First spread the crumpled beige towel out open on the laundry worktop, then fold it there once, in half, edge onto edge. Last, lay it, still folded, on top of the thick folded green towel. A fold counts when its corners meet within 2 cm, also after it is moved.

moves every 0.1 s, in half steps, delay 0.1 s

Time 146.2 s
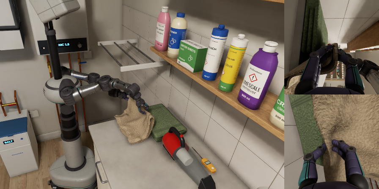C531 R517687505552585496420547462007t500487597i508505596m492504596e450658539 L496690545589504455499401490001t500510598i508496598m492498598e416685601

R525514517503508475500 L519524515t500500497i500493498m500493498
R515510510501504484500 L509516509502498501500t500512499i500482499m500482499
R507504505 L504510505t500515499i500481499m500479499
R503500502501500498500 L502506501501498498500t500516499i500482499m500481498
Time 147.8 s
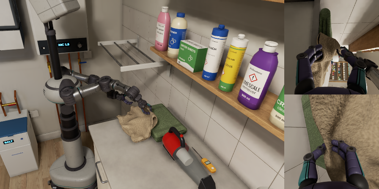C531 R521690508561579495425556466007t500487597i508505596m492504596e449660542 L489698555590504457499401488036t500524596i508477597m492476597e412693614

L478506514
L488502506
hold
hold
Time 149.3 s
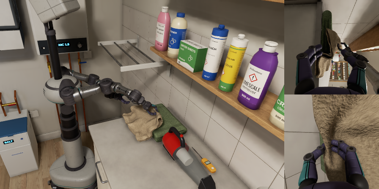C531 R534688505580560493442574466006t500486597i508505595m492503596e452664536 L486699557590504456499401488036t500524596i508477597m492476597e411694618

R549486493498502464500e514526473
R549482493498502464500e513528468
R546482493499502467500
R541484494499502470500m500483491
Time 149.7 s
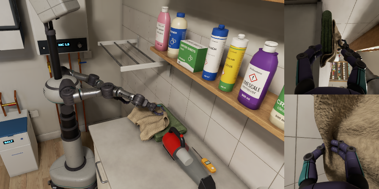C531 R545685503592538491461585465006t500486597i508504595m492503595e455669529 L486699557590504456499401488036t500524596i508477597m492476597e411694618

R529488496499500477500
R518490498499500484500
R510494500
hold
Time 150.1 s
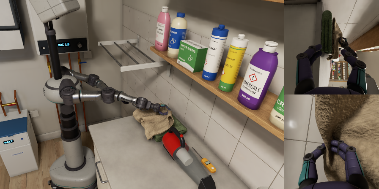C531 R550682502597524490474589464006t500486597i508504595m492503595e456672522 L486699557590504456499401488036t500524596i508477597m492476597e411694618

hold
hold
hold
hold
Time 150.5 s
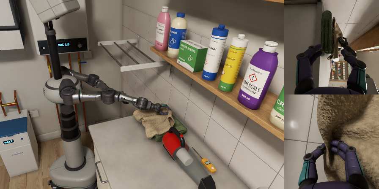C531 R550682502597524490474589464006t500486597i508504595m492503595e456672522 L486699557590504456499401488036t500524596i508477597m492476597e411694618

hold
hold
hold
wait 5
R498500499500496500500
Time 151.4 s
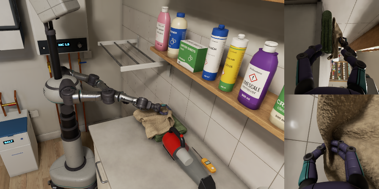C531 R550682502597524490474589464006t500486597i508504595m492503595e456672522 L486699557590504456499401488036t500524596i508477597m492476597e411694618

R498502499500490500500
R497502500500484500500
R496504499500478500500t500527483i500485492
R496504499500478500500t500519489i500493496m500492496
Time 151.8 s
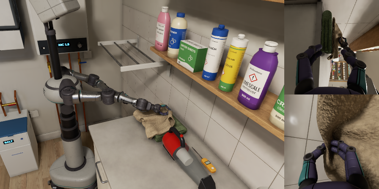C531 R550683502597524501478589461006t500486597i508504595m492503595e456672520 L486699557590504456499401488036t500524596i508477597m492476597e411694618

R497502500498482499500t500502497i500509501m500510501
R498502499500488497500t500489499i500521502m500522502
Rt500487499i500522501m500524501
R498500499500498500500t500486499i500519500m500521499
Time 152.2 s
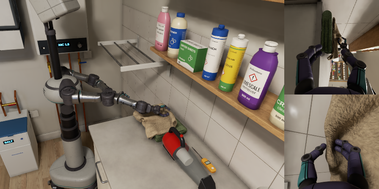C531 R550684502597523510482589459029t500479596i508519597m492519597e456672517 L486699557590504456499401488036t500524596i508477597m492476597e411694618

R499500502t500493500i500509500m500509500e498492499
Rt500498500i500502500m500502500e500488497
Rt500501500
Ri500498500
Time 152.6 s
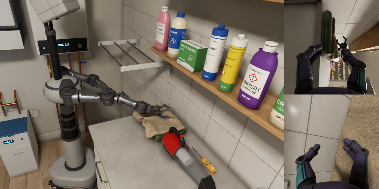C531 R550684503597524510482589459044t500472596i508528597m492527597e456671517 L486699557590504456499401488036t500524596i508477597m492476597e411694618

Rm500499500
R500502500
hold
hold
hold
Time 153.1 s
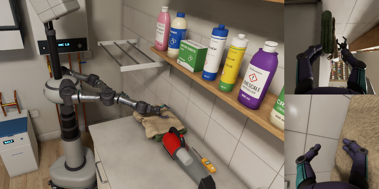C531 R550684503597524510482589459043t500473596i508527597m492527597e456671516 L486699557590504456499401488036t500524596i508477597m492476597e411694618

R498500499
hold
hold
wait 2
R494492498
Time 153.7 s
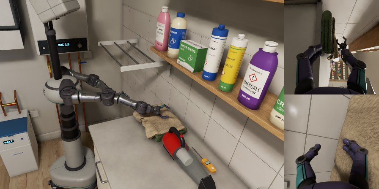C531 R550684502597524510482589459043t500473596i508527597m492527597e456671517 L486699557590504456499401488036t500524596i508477597m492476597e411694618

R486482492e498474520
R475470487502500501500
R461464480500500503500
R447470468501504506500
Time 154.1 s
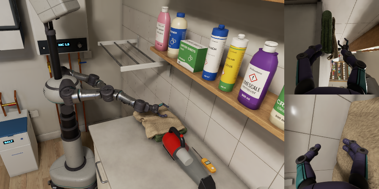C531 R544679500596525510481589459043t500473596i508527597m492527597e455663523 L486699557590504456499401488036t500524596i508477597m492476597e411694618

R435480457503506510500
R424492444504508515500e484460523
R419502438505510518500
R417510437506510516500
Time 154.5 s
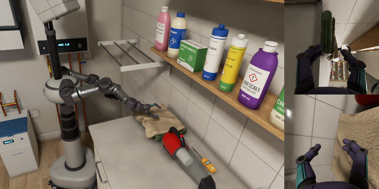C531 R528677489594534505470588463043t500473596i508527597m492527597e451654528 L486699557590504456499401488036t500524596i508477597m492476597e411694618

R417514437507510515500e492476494
R420522439505508513500e498486486
R425528443505504511500e499490477
R427534444505504506500e503496468
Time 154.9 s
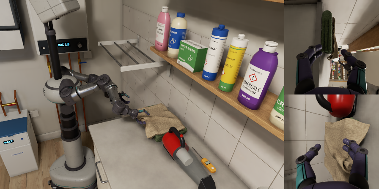C531 R511681476591542502460586469043t500473596i508527597m492527597e450650525 L486699557590504456499401488036t500524596i508477597m492476597e411694618

R429538445505504506500e505500462
R432536447505504506500e504504459
R438532452505502506500e504506456
R455524463505502503500e502506465
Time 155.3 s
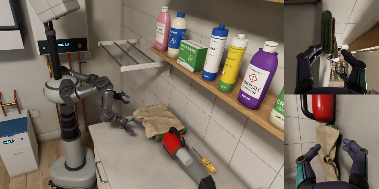C531 R496689465589546502456586474043t500473596i508527597m492527597e451651516 L486699557590504456499401488036t500524596i508477597m492476597e411694618

R470516477503502502500
R484508489
hold
hold
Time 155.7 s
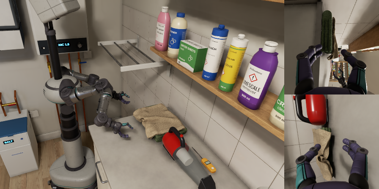C531 R492692462588547502455586475043t500473596i508527597m492527597e451651513 L486699557590504456499401488036t500524596i508477597m492476597e411694618

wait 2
R501500513502498501500t500498500i500502500m500502500
R502504528503494502500t500495500i500505500m500505500
R503508548505490503500t500494500i500506500m500506500
R502512567507488505500m500504500e499498540
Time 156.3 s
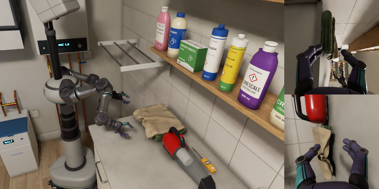C531 R492692466588548505455586475048t500470596i508529597m492529597e451650516 L486699557590504456499401488036t500524596i508477597m492476597e411694618

R503516580510486507500i500502500e497500549
R502516587510484507500e493498551
R504516588510484507500e492498550
R504516588510484507500e489498551
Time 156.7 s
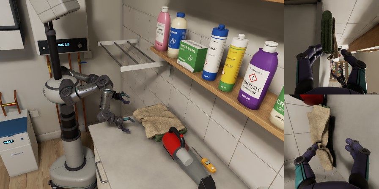C531 R493696484584551518454585476054t500467596i508532597m492532597e450650527 L486699557590504457499401488036t500524596i508477597m492476597e411694618

R504518588510484507500e487500547
R505518587510484507500e486500544
R508514579508486506500e486502541
R512512570507488505500e486504537
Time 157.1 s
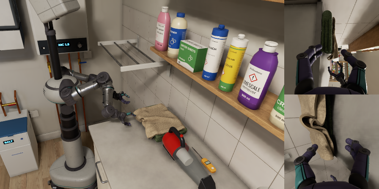C531 R495700503579553531452585477054t500467596i508532597m492532597e447650537 L486699557590504457499401488036t500524596i508477597m492476597e411694618

R519510557e489506529
R523508543503498500500e493506524
R527504531e497508515
R527502524e499508509
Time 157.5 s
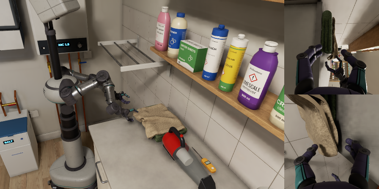C531 R499702515577553536452585477054t500467596i508532597m492532597e445651543 L486699557590504456499401488036t500524596i508477597m492476597e410694618

R525500517e499506504
R521500512e502506501
R516500509
R511498505
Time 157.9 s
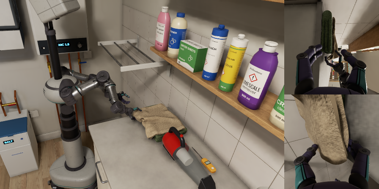C531 R505702518577553536452585477054t500467596i508532597m492532597e445653544 L486699557590504456499401488036t500524596i508477597m492476597e411694618

hold
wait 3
Rt500501500
R498498499t500503500i500499500m500499500
R495496497t500508500i500495500m500495500
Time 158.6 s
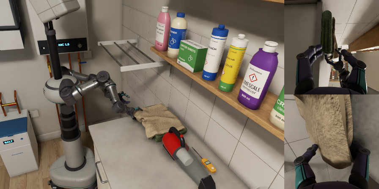C531 R506702518577553536452585477053t500468596i508532597m492532597e446652543 L486699557590504456499401488036t500524596i508477597m492476597e411694618

R492496497t500501500i500499500m500499500
R494496498t500503500i500496500m500496500
R494494498t500502500i500495500m500495500
R493494495
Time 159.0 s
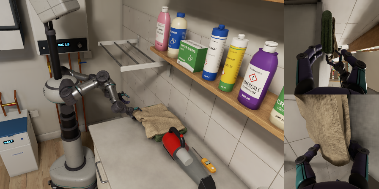C531 R504701518577553536452585477045t500472596i508528597m492528597e445652544 L486699557590504456499401488036t500524596i508477597m492476597e411694618

R493496495t500504500i500495500m500495500
R494496498t500505500i500495500m500495500
R494496498t500505500i500495500m500495500
R494494498t500505500i500495500m500495500
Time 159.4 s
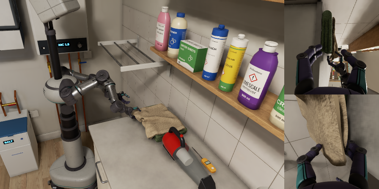C531 R503700517577553536452585477034t500477596i508522597m492522597e445651543 L486699557590504456499401488036t500524596i508477597m492476597e411694618

R497494498t500505500i500495500m500495500
R497494498t500505500i500495500m500495500
Rt500505500i500495500m500495500
R498496499t500505500i500495500m500495500
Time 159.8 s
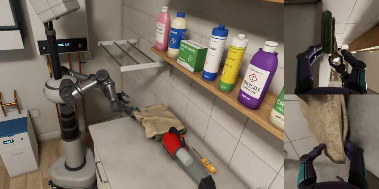C531 R502699517577553536452585477023t500482596i508517597m492517597e444650543 L486699557590504456499401488036t500524596i508477597m492476597e411694618

R498494499t500505500i500495500m500495500
Rt500505500i500495500m500495500
R497496500t500505500i500495500m500495500
R498496499t500505500i500495500m500494500
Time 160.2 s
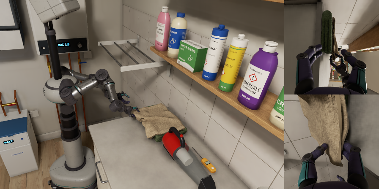C531 R502698517577553536452585477012t500488596i508512597m492511597e444649543 L486699557590504456499401488036t500524596i508477597m492476597e411694618

R498496499t500505500i500495500m500494500
Rt500505500i500495500m500494500
Rt500505500i500494500m500494500
Rt500506499i500494499m500493499
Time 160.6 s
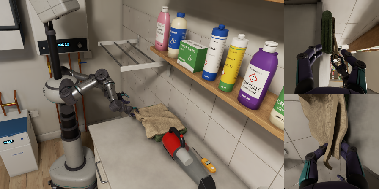C531 R502698517577553536452585477005t500491597i508507598m492507598e444649543 L486699557590504456499401488036t500524596i508477597m492476597e411694618

Rt500507499i500493499m500492499
Rt500503498i500493499m500491498
Rt500503498i500492499m500491498
R500500500i500491499m500494498
Rt500514495i500492496m500490495
Rt500522489i500488492m500485491
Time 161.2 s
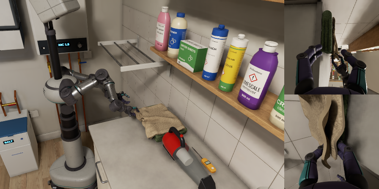C531 R502698517577553536452585477004t500488598i508503599m492504599e444649543 L486699557590504456499401488036t500524596i508477597m492476597e411694618

Rt500527484i500484488m500481488
Ri500483489
Rt500525485
hold
R498500503
R498498506500502500500
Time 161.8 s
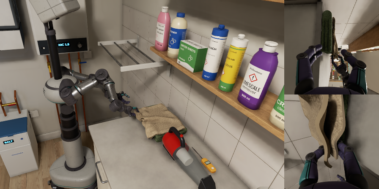C531 R502698517577553536452585477002t500490597i508503597m492505598e444649544 L486699557590504456499401488036t500524596i508477597m492476597e411694618

R498498513500504500500
R497498518500506500500
R496498519500506500500
R495496521500506500500
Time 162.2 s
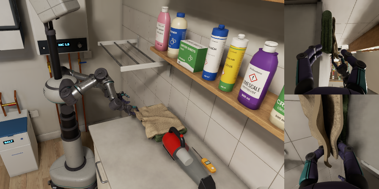C531 R502698520578553533451585479002t500490597i508503597m492505599e442648547 L486699557590504456499401488036t500524596i508477597m492476597e411694618

R497496522500508500500e481490516
R497498522500508500500e482486512
R498498520500506500500e483486510
R497498518502506501500e484488509
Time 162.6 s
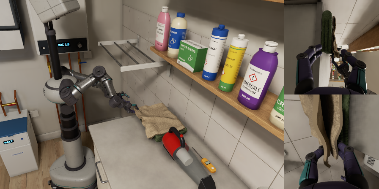C531 R501697525580553529450585482002t500490597i508503597m492505599e438646550 L486699557590504456499401488036t500524596i508477597m492476597e411694618

R497496515e488490506
R498498510500502500500e492490501
hold
hold
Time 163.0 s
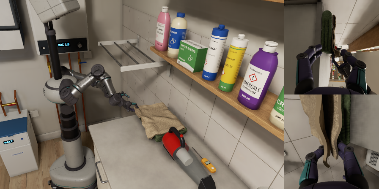C531 R501697527580553527450585483002t500490597i508503597m492505599e436644551 L486699557590504456499401488036t500524596i508477597m492476597e411694618

hold
R498500499t500523487i500486492m500482489
Rt500516493i500492496m500489494e500492493
R498502499t500504498i500503499m500500498
R498504499t500503499i500502500m500501499e501490491
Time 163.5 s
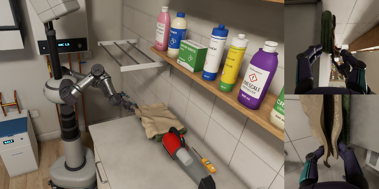C531 R501697527580553527450585483004t500490597i508505597m492506598e436643550 L486699557590504456499401488036t500524596i508477597m492476597e411694618

R498506499t500500499i500505499m500504498e502488487
R498506499t500502499i500501499m500502499e502490487
R498508499t500499498i500505499m500506499e501494491
R499508502t500500499i500503500e503494492
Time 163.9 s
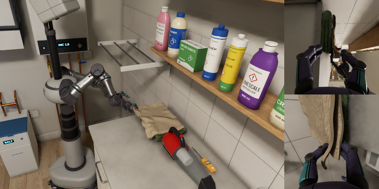C531 R500698526580553527450585483007t500490596i508509597m492506595e436641547 L486699557590504456499401488036t500524596i508477597m492476597e411694618

R500508500t500497499i500505500m500510501e504494491
R500506500i500502500m500508500e504496491
R500504500t500494499i500504500m500506500e502498494
R500506500t500495500i500502500m500501501
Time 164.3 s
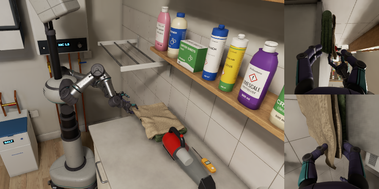C531 R500700527580553527450585483017t500486595i508513597m492515596e437640545 L486699557590504456499401488036t500524596i508477597m492476597e411694618

R500506500t500492500i500505500m500503501
R500506500
R500506500t500491500i500506500m500505500
R500504500t500489500i500508500m500508500
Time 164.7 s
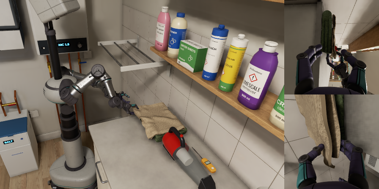C531 R500701526580553527450585483028t500478595i508518597m492518597e438641545 L486699557590504456499401488036t500524596i508477597m492476597e411694618

R496502499t500486499i500511500m500510500
R488500496t500491500
R479498492t500499501
R472498488t500503501e494486491
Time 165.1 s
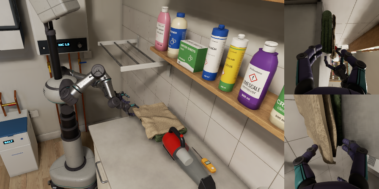C531 R498701526580553527450585483049t500467595i508528597m492527597e437641545 L486699557590504456499401488036t500524596i508477597m492476597e411694618

R467498484t500504501i500501500e494478481
R463496479e494478481
R459488471
R458482463
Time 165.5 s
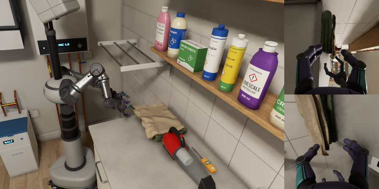C531 R490700521580553527450585483046t500471596i508528597m492528597e436636541 L486699557590504456499401488036t500524596i508477597m492476597e411694618

R458478456
R457476453
R459476454
R464476458
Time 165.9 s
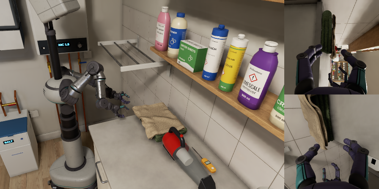C531 R481695512580553527450585483046t500471596i508528597m492528597e434631534 L486699557590504456499401488036t500524596i508477597m492476597e411694618

R473482469e494488484
R482490480e497494493
R491496491e498496496
Re498498499
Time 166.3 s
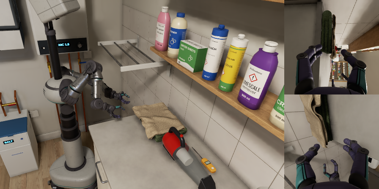C531 R476693507580553527450585483046t500471596i508528597m492528597e433629531 L486699558590504456499401488036t500524596i508477597m492476597e411694618

hold
hold
hold
hold
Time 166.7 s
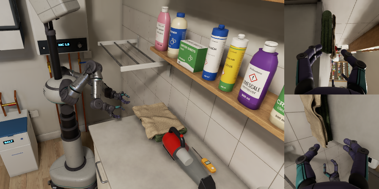C531 R476693507580553527450585483046t500471596i508528597m492528597e433629531 L486699557590504456499401488036t500524596i508477597m492476597e411694618

hold
hold
hold
hold
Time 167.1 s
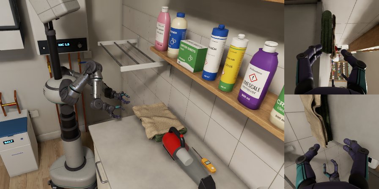C531 R476693507580553527450585483046t500471596i508528597m492528597e433629531 L486699557590504456499401488036t500524596i508477597m492476597e411694618

done
